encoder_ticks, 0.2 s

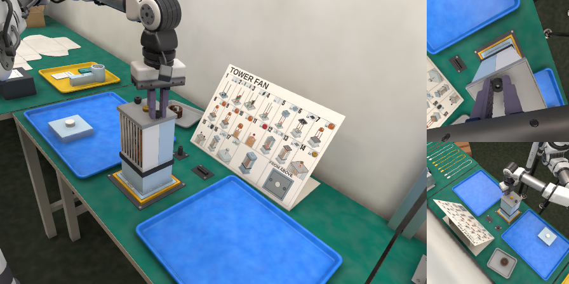R joints -44 99 83 138 79 88 23, 527 -141 250, 0 0 -100, -88 47 0, 15. Torso joints 688. Base. Camera 36 -550 607, 74 38 -56, 52 -84 13
1550,3178,2991,3619,2945,3047,2314,15,688,0,0,2048

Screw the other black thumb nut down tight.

1551,3173,2989,3620,2946,3052,2379,0,688,0,0,2048
